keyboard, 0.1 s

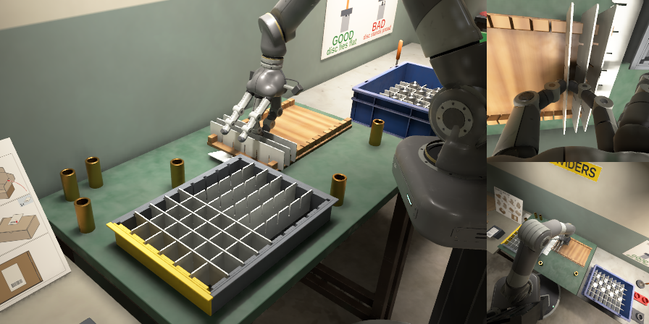R 66 581 1172, -9 99 -10, -66 -14 -74, 0, tips 0 -14 176, 30 124 157, 0 8 178, -30 124 157. Base. Camera 1501, 1 51 86, 100 -2 0

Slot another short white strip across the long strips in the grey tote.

> r3 thumb 0 5 -3 index 0 -2 2 middle 0 -8 -6 ring 0 -3 3
